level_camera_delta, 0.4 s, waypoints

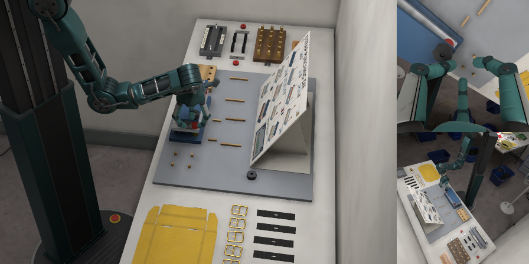R -40 1227 1383, 0 100 0, 0 0 -100, 37, tips 0 -21 150, 25 15 152, -25 15 152. Base. Camera 1358, -1 68 73, 100 2 0

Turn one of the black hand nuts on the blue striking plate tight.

R493502522500499501508t500487503i500500500m500500500 B500500500
